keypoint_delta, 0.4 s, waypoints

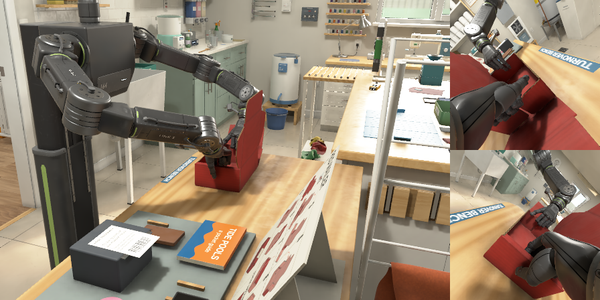R -20 486 1130, 5 99 12, 32 -13 94, 5, tips 13 28 104, 19 45 103, 4 45 103, -9 38 48, -18 34 44. L 51 496 1340, -3 100 -1, 32 2 95, 0, tips 54 -80 67, 19 -41 59, 5 -42 62, -10 -39 58, -24 -38 51. Base. Camera 535, 1 34 94, 100 -2 0

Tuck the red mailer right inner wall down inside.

R501498498503499512500499503t503529486i499494498m500495497r500499499l500500500 L502512500497499506497500506t500500500i500500502m500500501r500500501l500500500 B500500500
